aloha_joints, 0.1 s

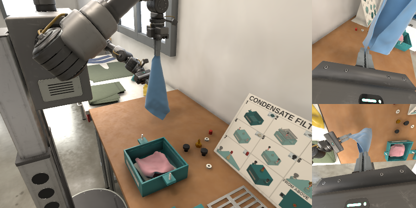R joints 126 -6 -107 89 -68 36 -4, 473 43 1209, 0 2 -100, 20 -98 -2, 2. L joints 61 55 -94 113 -9 4 59, 495 133 992, 30 -86 -42, -95 -32 -1, 2. Torso joints 834. Base. Camera 81 -813 1454, 36 80 -48, 91 -41 0
[1.067, 0.962, -1.637, 1.964, -0.165, 0.067, 1.029, 0.02, 2.191, -0.103, -1.866, 1.554, -1.192, 0.621, -0.078, 0.02, 0.834, 0.000, 0.000, 0.000]

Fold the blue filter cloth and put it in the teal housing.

[1.150, 0.986, -1.646, 1.993, -0.293, 0.052, 1.069, 0.00, 2.170, -0.042, -1.853, 1.632, -1.137, 0.565, -0.144, 0.06, 0.834, 0.000, 0.000, 0.000]
